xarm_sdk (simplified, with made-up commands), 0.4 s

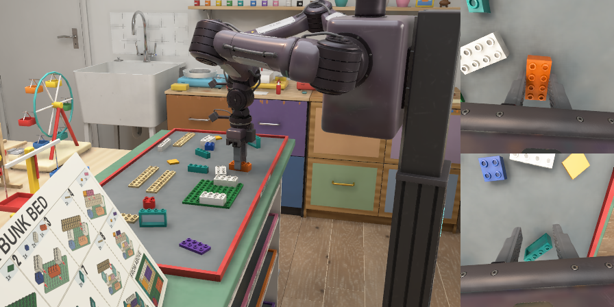R 544 -279 84, 0 0 -100, 33 -94 0, 44. L 422 -55 27, 0 0 -100, 4 -100 0, 30. Base. Camera -184 1219 530, 43 -85 -32, -89 -45 0
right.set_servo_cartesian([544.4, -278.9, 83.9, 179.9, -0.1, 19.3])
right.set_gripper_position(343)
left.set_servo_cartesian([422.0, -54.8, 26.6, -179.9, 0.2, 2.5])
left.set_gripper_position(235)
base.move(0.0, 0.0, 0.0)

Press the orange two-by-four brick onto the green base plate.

right.set_servo_cartesian([544.4, -279.0, 83.8, 179.9, -0.1, 19.3])
left.set_servo_cartesian([422.5, -52.1, 53.9, -179.9, 0.2, 1.5])
left.set_gripper_position(158)
base.move(-0.1, 0.1, 0.0)
